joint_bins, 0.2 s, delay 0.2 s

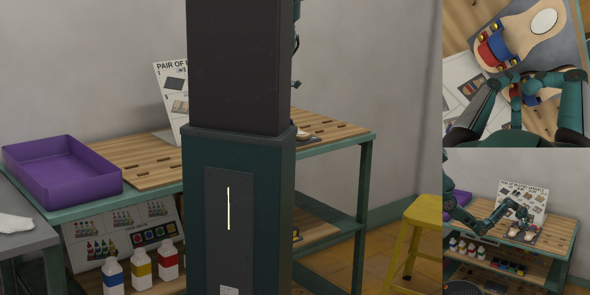R joints -24 30 98 -18 -77 -160, 594 180 85, 23 4 -97, -97 0 -23, 9, tips 0 0 152, 17 10 112, -17 10 113. Torso joints 585. Base. Camera -1228 -475 636, 86 40 -32, 42 -91 -1

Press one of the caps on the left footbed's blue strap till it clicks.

125 137 111 122 114 141 16 128 128 128 128 128 128 128 128 128 128 128 128 128
